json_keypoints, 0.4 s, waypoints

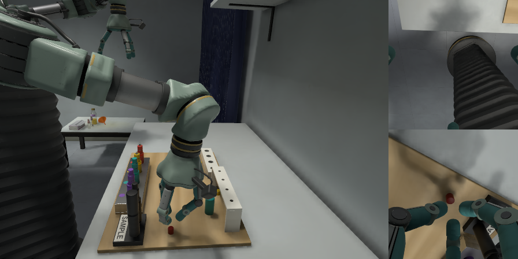R 301 -660 60, -14 9 -99, -84 52 16, 17, tips 0 -17 145, 15 8 145, -14 8 145. L 452 -25 360, 0 0 -100, 0 -100 0, 142, tips 0 82 147, 71 -41 147, -71 -41 147. Base. Camera 76 -1011 400, 58 74 -33, 79 -61 4
{"right": {"points": [317.7, -670.4, 178.4, 316.3, -669.8, 57.0, 285.3, -650.7, 63.0], "thumb": [0.0, -16.6, 145.4], "index": [14.6, 8.3, 144.7], "middle": [-13.8, 7.9, 145.0]}, "left": {"points": [452.8, -25.3, 480.3, 452.6, -106.2, 360.2, 452.3, 55.9, 360.4], "thumb": [0.0, 82.0, 146.6], "index": [71.1, -41.1, 146.5], "middle": [-71.1, -41.1, 146.5]}, "base": [0.0, 0.0, 0.000]}

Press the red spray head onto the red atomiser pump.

{"right": {"points": [299.9, -659.0, 176.4, 318.0, -669.3, 56.3, 281.3, -647.9, 56.4], "thumb": [0.0, -19.6, 146.4], "index": [16.6, 9.3, 146.7], "middle": [-16.8, 9.9, 147.0]}, "left": {"points": [452.0, -25.0, 480.6, 451.8, -106.0, 360.6, 451.6, 56.1, 360.6]}, "base": [0.0, -0.1, 0.000]}
